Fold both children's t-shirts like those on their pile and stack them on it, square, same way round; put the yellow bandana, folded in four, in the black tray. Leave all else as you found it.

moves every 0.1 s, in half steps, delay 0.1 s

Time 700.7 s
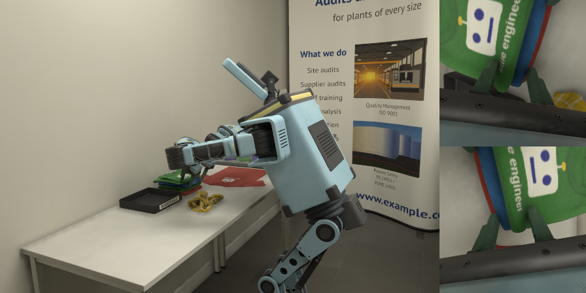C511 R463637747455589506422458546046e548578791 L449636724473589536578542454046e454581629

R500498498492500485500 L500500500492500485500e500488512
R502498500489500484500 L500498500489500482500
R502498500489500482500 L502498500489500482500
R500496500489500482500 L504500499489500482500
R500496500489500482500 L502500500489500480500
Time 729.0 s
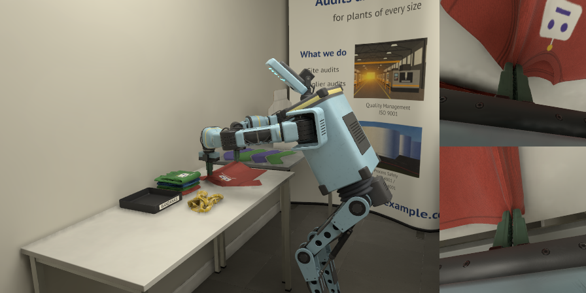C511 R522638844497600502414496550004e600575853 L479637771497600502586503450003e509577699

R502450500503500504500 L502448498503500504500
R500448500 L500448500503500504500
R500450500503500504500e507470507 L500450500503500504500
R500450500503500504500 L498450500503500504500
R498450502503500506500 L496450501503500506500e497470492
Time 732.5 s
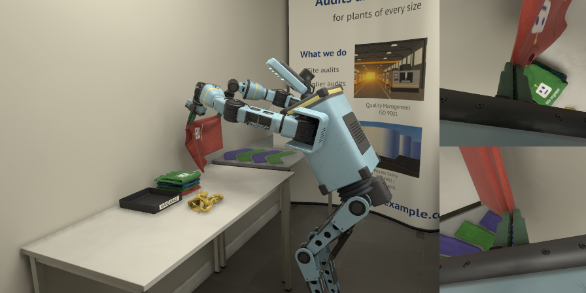C511 R496569859457587525425450544004e593544843 L453567786457587525575550456003e515545710

hold
hold
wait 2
R504506497 L504504497
R506510497500500498500 L506510497500500498500
R510516496 L509516494
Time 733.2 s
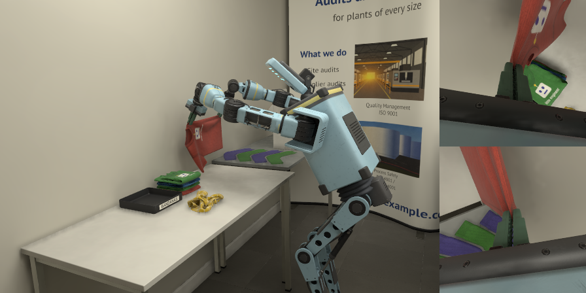C511 R497570859457587525425451544004e594545844 L454568785457587525575550456003e514546709

R513518494497500496500 L513518494497500496500
R517522491497500496500e510500515 L517520491497500496500
R518522489497500496500e515500516 L518522489497500496500
R524522486497500494500e515508518 L522524484497500494500e492506473
R528524483495500493500e515510518 L528522483497500492500
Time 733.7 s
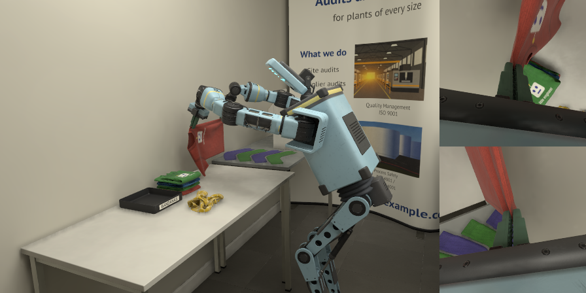C511 R501576856460589523423454545004e598547848 L458574783460589523577546455003e512548704

R534524482495500493500 L533522480495500493500
R539524477495500493500 L539522475495500493500
R543526475494500491500 L541524475495500493500
R544528475494500491500 L542526473494500491500
R543532475496500490500 L543530475494500491500
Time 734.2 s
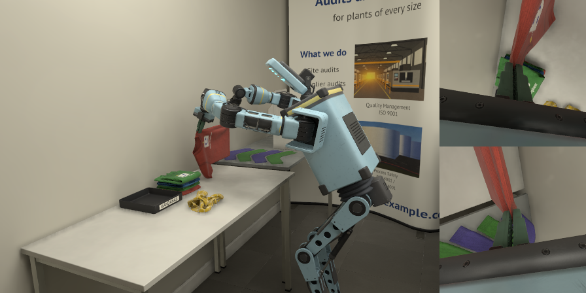C511 R512582850467592519420462547004e604550854 L468581776467592519580538453003e509551696

R541534477497500492500 L541532477497500492500
R539536477497500492500 L539534477497500492500
R537538478495500493500 L537536476495500493500e495512470
R537538480495500493500 L537538478495500493500e496508476
R539540479495500493500 L537540478497500492500
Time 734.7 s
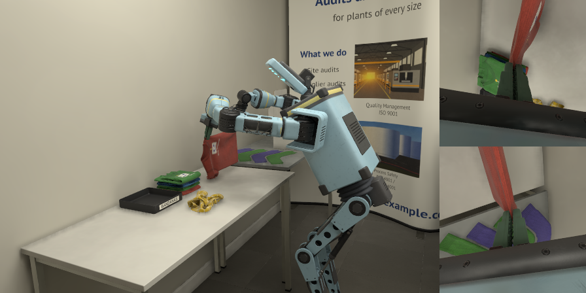C511 R522592844473595516418468548004e609554859 L479590770473595516582531452003e508555688

R539540477497500492500e518512513 L537538478497500494500
R537540478497500494500e516510512 L535538478497500494500
R535538478497500496500e520510513 L535538478497500494500
R537540480497500496500 L537540478
R537540480497500496500 L537538478497500496500
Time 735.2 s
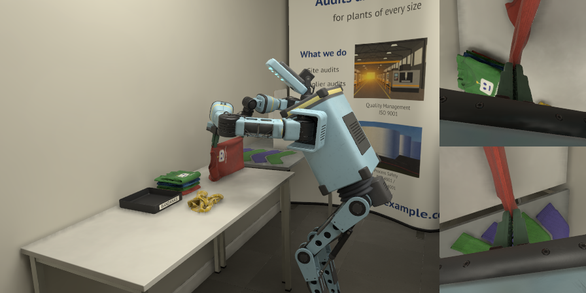C511 R532603838477596513417473549004e615558863 L489601765477596514583527451003e507560682

R535542480497500496500 L535540478
R535540480497500496500 L535540478497500496500
R537540480499500496500 L535540480
R535540480499500496500 L535540480497500496500
R535542478497500496500 L535540478
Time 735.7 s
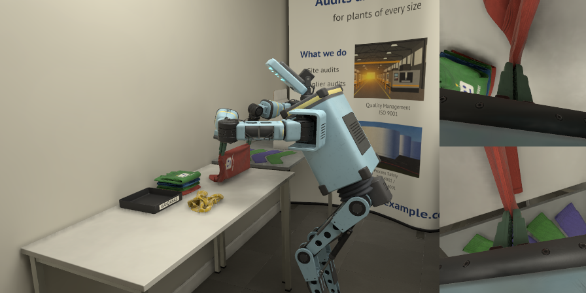C511 R542614833480597512416476549004e619563866 L499612759480597512584523451003e506565676

R535540480497500496500 L533540478498500498500
R535540480 L535540478497500496500e501512484
R535540480499500496500 L535540480
R537542480497500496500 L535540480499500496500
R535542478497500496500 L535542478497500496500
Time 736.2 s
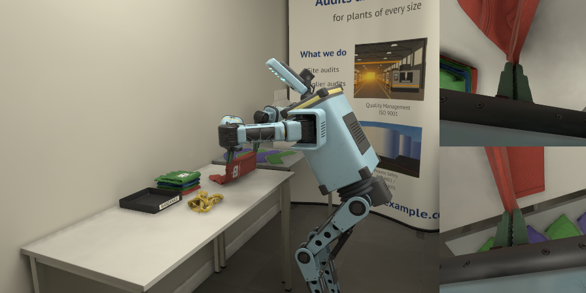C511 R551625827482598510416479549004e623568867 L508623754482598511584521450003e507570672

R535538478 L535538478
R537538480499500496500 L537538478497500496500
R537540480497500496500e513514504 L537540478
R535540480e511512502 L535540480
R537538478 L537538478
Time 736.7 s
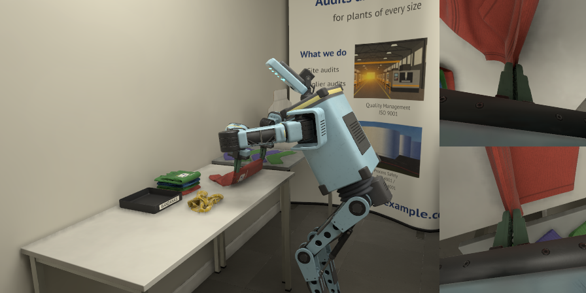C511 R561635822484598509415482550004e626573868 L518634748484598509585518450003e508575669

R537536480500500498500 L535536478
R535534480 L533534480500500498500
R531532481 L532530483
R530526483 L530526483
R528522485 L528522483e501508496
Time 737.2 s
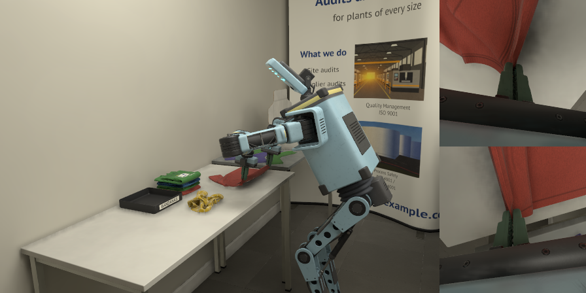C511 R570644816485598509415483550004e629578869 L527642743485598509585517450003e509581666

R524518486 L524518484
R520514489 L520512487
R518512489 L518510489
R515510492 L515510492
R511506494 L511508494
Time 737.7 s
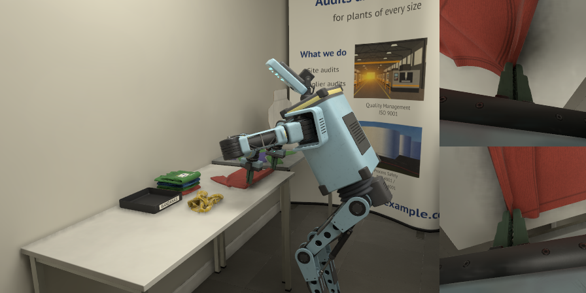C511 R575648813485598509415482550004e630581869 L532646739485599509585517450003e509583665

hold
R504502499
hold
R500500500
hold
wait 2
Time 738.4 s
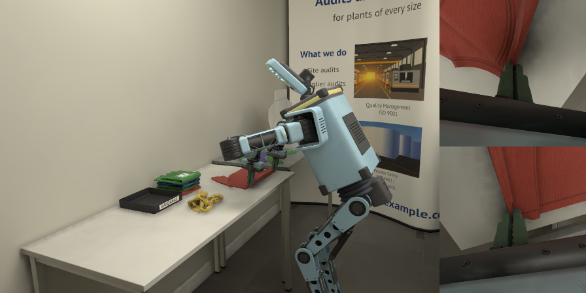C511 R576648813485598509415483550004e630581869 L533646739485599509585517450003e509583665

R500500500500500500532 L500500500500500500533
hold
hold
hold
hold
hold
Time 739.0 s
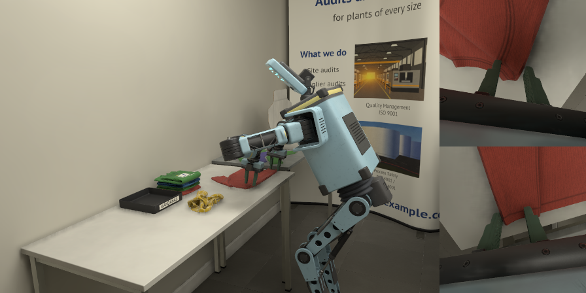C511 R576648813485598509415483550036e630581869 L533646739485599509585517450036e509583665

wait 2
R500500500498500498500 L502500500498500498500
R500500500497500494500 L502500498497500496500
R502500500494500491500 L502500498495500493500
R504500497494500489500 L504502497494500489500
R508502497492500487500 L506500497492500485500
R509502494492500485500e494492499 L509500494492500485500
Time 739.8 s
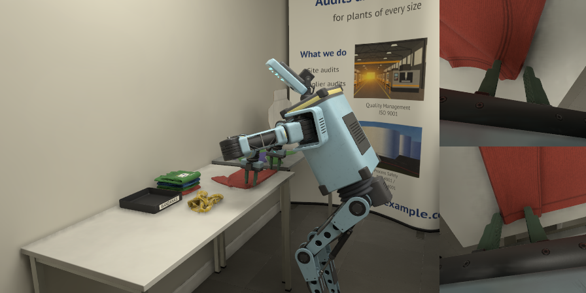C511 R576648812492600505414491550036e630581868 L534647739492600505586509450036e509583666

R511500494492500485500 L511500494492500485500
R515498492492500485500 L515500492492500485500
R520500487492500485500 L520500487490500485500
R524500486492500485500 L526500486490500485500
R520500489492500485500 L522500488492500485500
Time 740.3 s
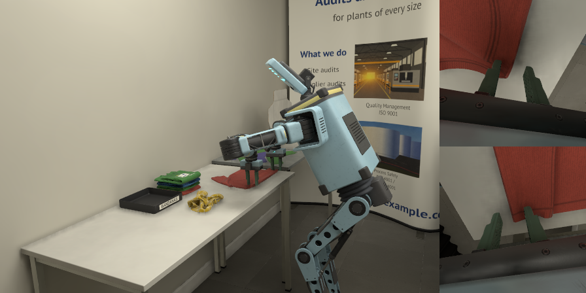C511 R581649810506600497414507550036e629580868 L538647736506600496586493450036e509583667

R515498492492500489500 L513498492494500487500
R507488495497500494500 L505488495497500494500
R500478500502500502500 L500478498500500502500
R494468503 L494468503503500506500
R493464505503500504500 L491466506503500504500
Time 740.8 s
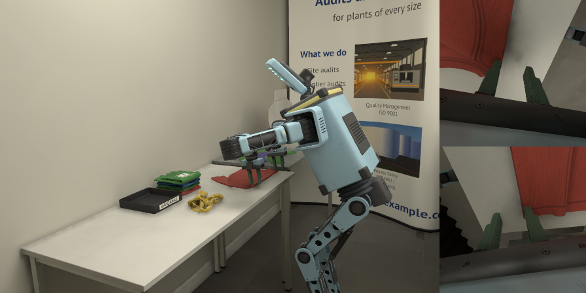C511 R583645809511599494414513550036e629579868 L540643735511599493586487450036e509581667

R491470506503500504500 L491470506503500504500
R491478506 L493476505e496480503
R496488503 L496488503
L498496500
hold
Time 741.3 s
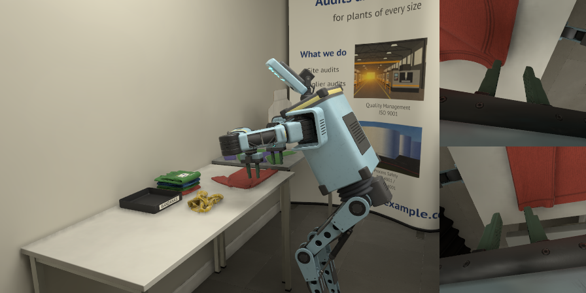C511 R581639810509599495414511550036e629576869 L538637736509599495586489450036e508578667

hold
R492498503500500502500 L493496507
R485494508 L484494515500500502500
R478490514500500502500 L474490525501500504500
R470490517503500504500e492486499 L467488532503500504500
R463488520503500506500 L458486539503500504500
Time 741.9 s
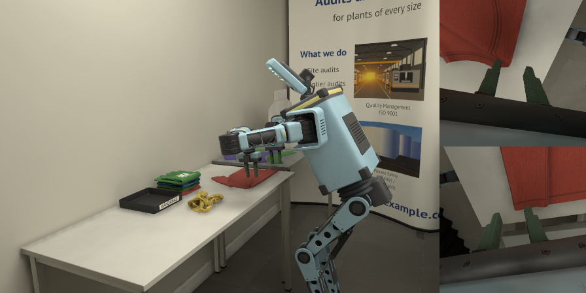C511 R578638812508600495414509550036e628575869 L534636740508600495586491450036e508577670

R457488523503500506500 L452486544503500506500
R456490525503500506500 L451488550503500506500
R456492527503500506500 L451492550503500506500
R456494527503500506500 L451494550503500506500
R456496525503500506500 L451496550505500505500e498488539
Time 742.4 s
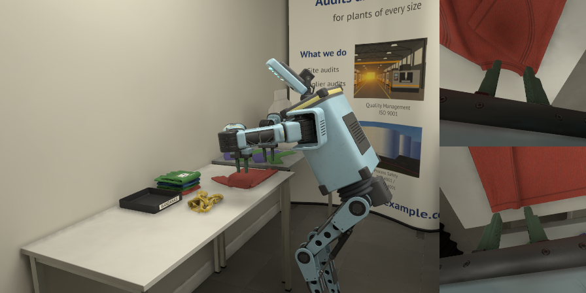C511 R566635818503600498414504550036e624573868 L521633752503600498586496450036e507576679

R456498525503500504500 L451498550505500505500e500490538
R456498525503500504500 L453500550
R454500526 L454504552
R456506525 L456508552
R456508525e476498490 L456510552
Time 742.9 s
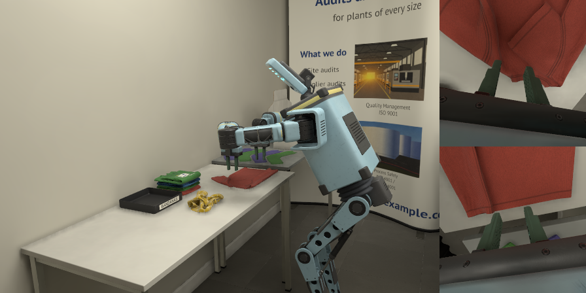C511 R554635825500600500414500550036e619573865 L508633766501600500586499450036e507575691

R456512525 L456514554
R456514525 L458518553
R457516525 L460520553
R461516523 L463520547
R469514519 L470518539
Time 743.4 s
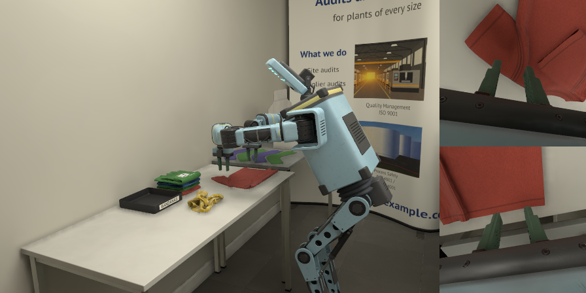C511 R543638832501600499414501550036e613574862 L497637780501600500586499449036e511578706

R476510514 L479514530
R483508509 L485510521
R490504504 L492506511
hold
R500500500
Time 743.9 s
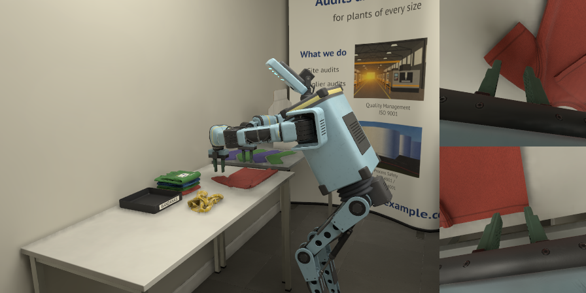C511 R538641835500600500414501550036e610576860 L492640786500600500586500450036e513579712

hold
L500500500500500500503
R498506502 L497504505
R496512503 L495510509
R494520501 L494518513
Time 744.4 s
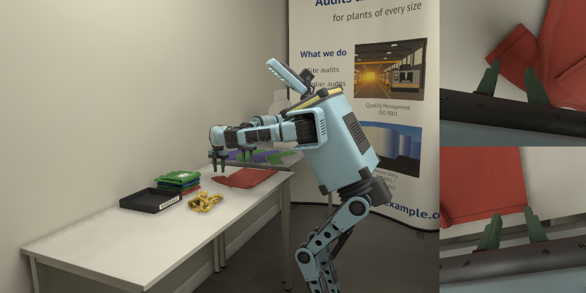C511 R538642835500600500414500550036e610576860 L492640787500600500586500449039e514579714

R494524501 L492522513
R496526503 L494524513
R498526502 L495526509
R498528500e497506496 L499528506e506506513
R498526500 L498526502
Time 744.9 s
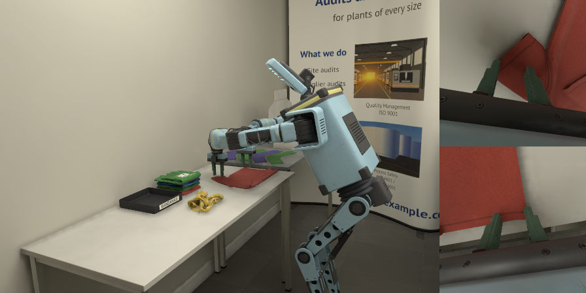C511 R537649835500600500414501550036e609579859 L490647789500600500586500449039e517582718

R500520500 L498520500
R500516500 L500518500
R500510500 L500510500
R500504500500500500497
R500504500500500500496
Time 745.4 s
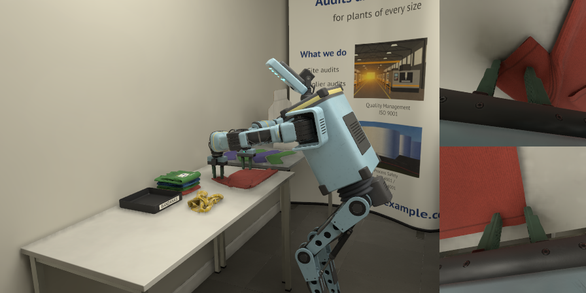C511 R537652835500600500414500550034e608580859 L490650789500600500586500449039e517583719

hold
R500504500500500500503
hold
hold
R502504500500500500497 L500504500500500498497
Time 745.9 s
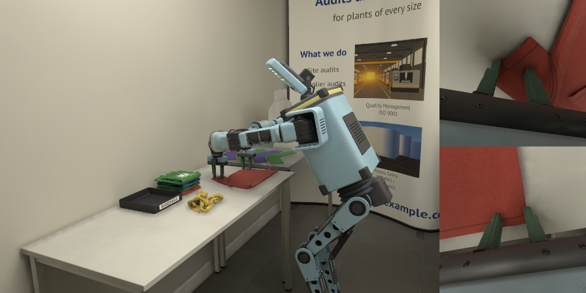C511 R536652835500600500413500550035e608580859 L490650789500600500586501449039e517583719

hold
R500506502500500500497
L502504500500500500497
R500504500500500500497
L500504500500500500497
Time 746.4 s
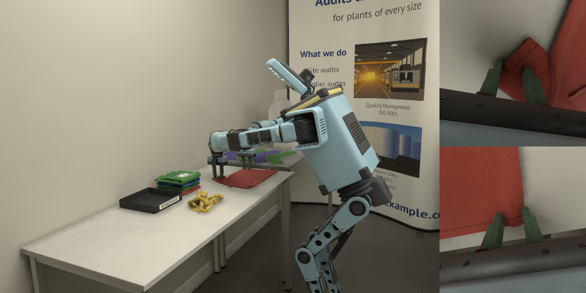C511 R536652835500600500413500550027e608580859 L490650789500600501586501449033e517583719

R500506502500500500497
L500504500498500498497
R502506502500502500497
L500504500500500500497
R500504500500500500497
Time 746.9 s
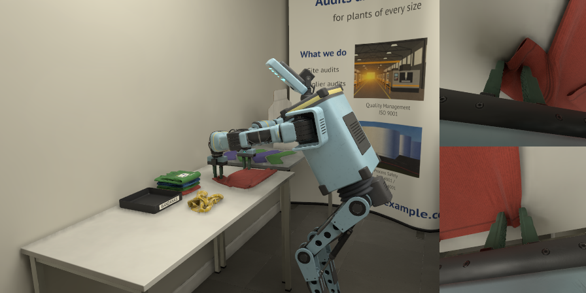C511 R536652835500600500414500551021e608581859 L490650790500600500586500449025e517583719

L500504498500498500497
R500506500500500500497
L500504500500500498497
R502504502500500500497
L500504500500500500497
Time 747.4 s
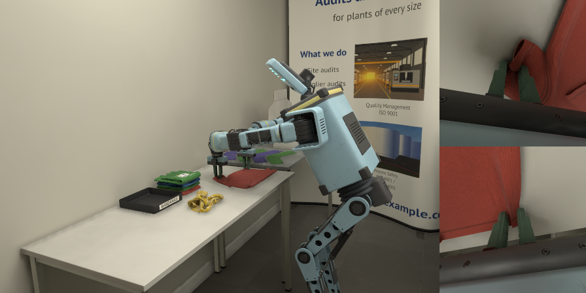C511 R536652835499600500414500550013e609581859 L490650789500600500586500450019e517583719

R500506502500500500497
L500504500500500500497
R500506500500500498497
L500504500500500498497
R502506500500500500497
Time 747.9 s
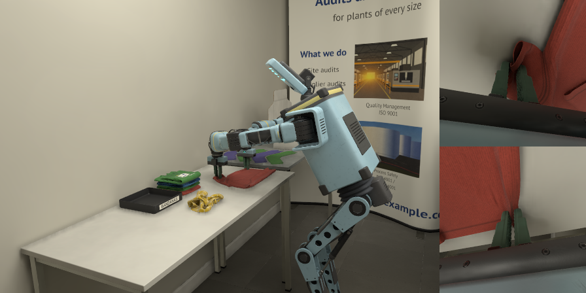C511 R536652835500600500414500550007e608581859 L490650790500600500586500450011e517583719

L502504500498500500497
hold
L500504500500500500497
hold
R500506500500500498507
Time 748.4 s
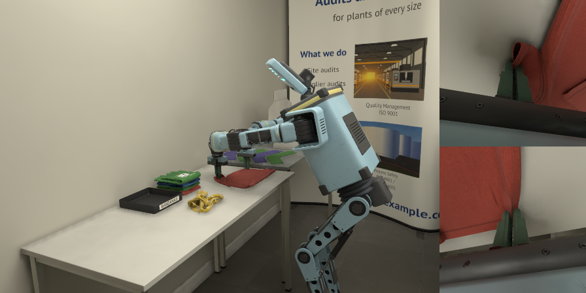C511 R536652835499600500414499550004e609581859 L490650790500600500586500449003e517583719

hold
R502506500500500500507
hold
hold
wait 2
R502504500 L502500498
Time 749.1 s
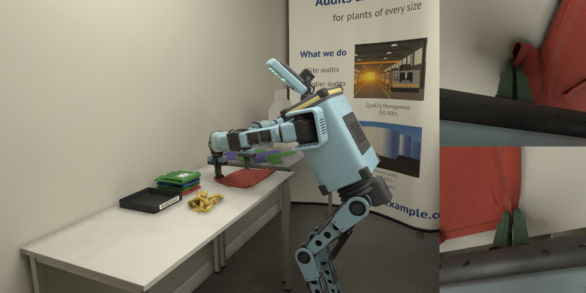C511 R536652835499600500414499550005e609581859 L490650790500600500586500449003e517583719

R502502500500500500500 L502494498
R502500500500500502500 L504486497500500502500
R502498500503500504500 L506480497503500504500
R504494499503500504500 L509474494503500506500
R504492497503500504500 L513470492503500506500
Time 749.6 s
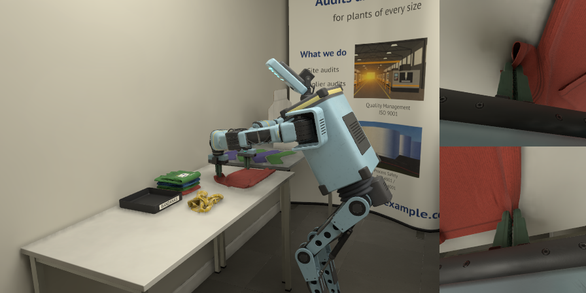C511 R537651835497600502414497550005e610580860 L491646789497600501586503450003e515581715

R504490497503500506500 L516468489503500504500
R506490497503500506500 L520466487503500504500
R506490497503500506500 L524466484503500506500
R505490495503500506500 L528468483503500508500
R508492497503500506500 L531472481505500505500e487480468
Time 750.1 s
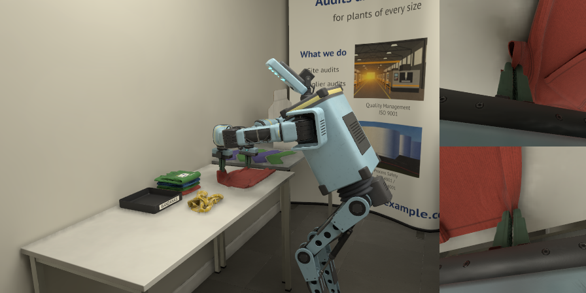C511 R538648834492600504414491550005e612579861 L497637785492600504586509450003e511577707

R508494497503500506500 L533476480505500505500
R509494494503500506500 L535480480503500506500
R509496494505500505500 L537484478503500506500
R507496495505500507500 L537486478503500506500
R507496495503500508500 L537490476503500506500
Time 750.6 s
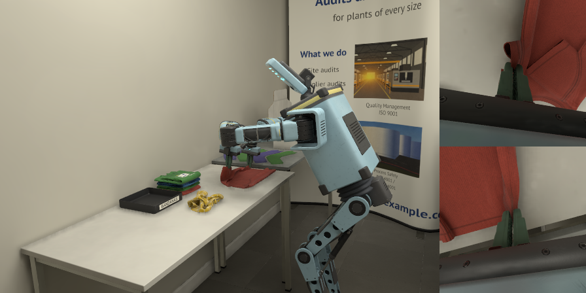C511 R540647833486599508415484550005e615578863 L507632779486599508585516450003e509574699

R509498494503500506500 L539496477503500506500
R510498496503500506500 L539500477503500506500
R510500496503500506500 L539504477503500506500e495494481
R509500494503500506500 L537508478503500506500e498500486
R507502495503500506500 L537512480503500506500e498506488
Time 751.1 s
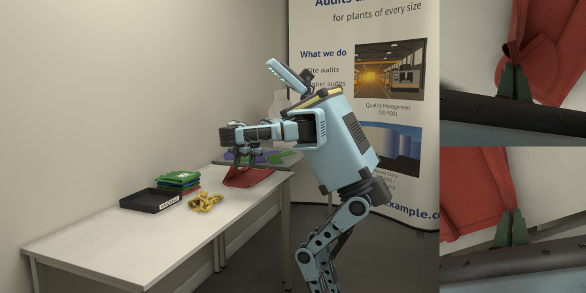C511 R543646832481598511416478549005e619578865 L518633773481598511584522451003e508574694

R505502495503500506500 L535516480503500506500
R508506497505500505500 L531522481503500506500
R508502497505500507500e507496503 L528522483505500505500
R506504497503500508500 L526524484505500505500
R504504497503500506500 L524526486503500506500
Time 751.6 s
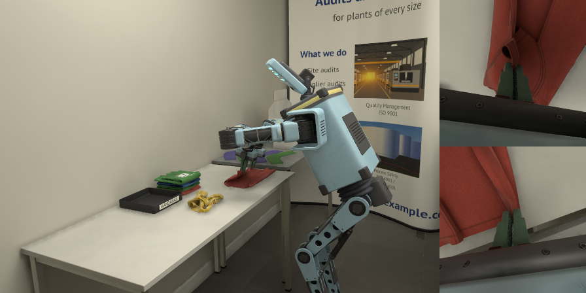C511 R544647831475596514417471548005e621578866 L526638768476596515583528452003e508577691

R506506497503500504500 L520526489503500506500
R504506499503500506500 L515526492503500506500
R502504500 L511522492503500504500
R502504500503500504500 L508518497503500504500
L506514497
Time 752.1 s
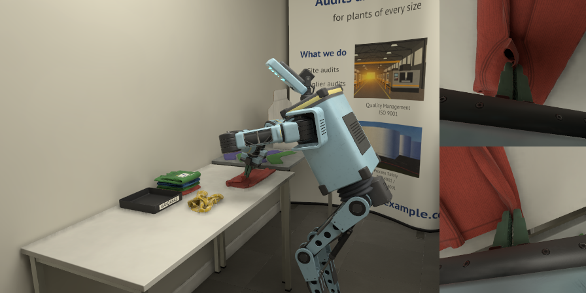C511 R545648830471594516419467547005e622579866 L530644766471594517582533453003e508581691

L504510497500500502500
R500502500
L500502500
hold
hold
hold
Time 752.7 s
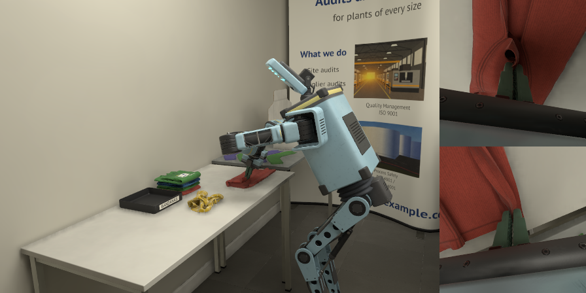C511 R545649830471594517419466547005e622580866 L530646766471594517581534453003e508582691

hold
L498494500
L498488502498500498500
L496482503497500496500
L494478503497500494500
L490474504497500494500
R502500500 L487470506497500494500
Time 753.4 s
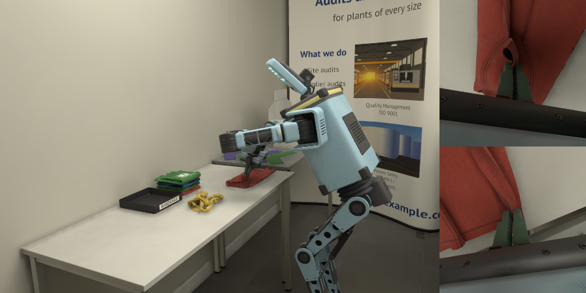C511 R545649830471594517419466547005e622580866 L529641767474595516582531452003e508579691

L483470509495500493500e496474503
L482470511495500493500
R500498500 L478472514495500493500
L474474514497500494500
L467476520497500494500
